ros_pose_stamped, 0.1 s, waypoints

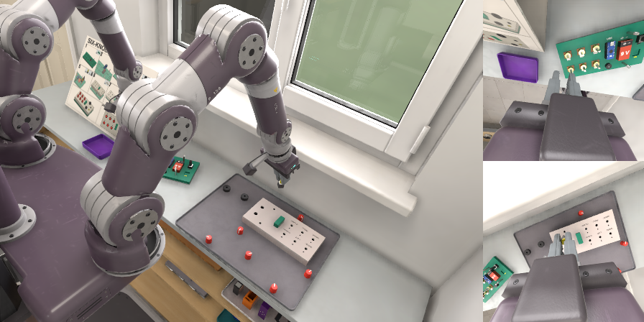R 517 -265 917, 42 -8 -90, -19 -98 -1, 9. L 402 246 861, 0 0 -100, 0 -100 0, 18. Base. Camera -137 -519 1507, 66 41 -63, 60 -79 13
right_pose: {position: {x: 0.5169, y: -0.2650, z: 0.9165}, orientation: {x: 0.971, y: -0.093, z: 0.219, w: 0.018}}
right_gripper: {position: 0.0087}
left_pose: {position: {x: 0.4023, y: 0.2458, z: 0.8605}, orientation: {x: -1.000, y: -0.001, z: -0.001, w: 0.001}}
left_gripper: {position: 0.0177}
base: {forward: 0.0000, left: 0.0000, turn_left: 0.000}

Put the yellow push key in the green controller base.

right_pose: {position: {x: 0.5003, y: -0.1649, z: 0.9373}, orientation: {x: 0.968, y: -0.120, z: 0.218, w: 0.023}}
right_gripper: {position: 0.0000}
left_pose: {position: {x: 0.4015, y: 0.2451, z: 0.8610}, orientation: {x: -1.000, y: -0.001, z: -0.002, w: 0.001}}
left_gripper: {position: 0.0183}
base: {forward: 0.0000, left: -0.0002, turn_left: 0.000}
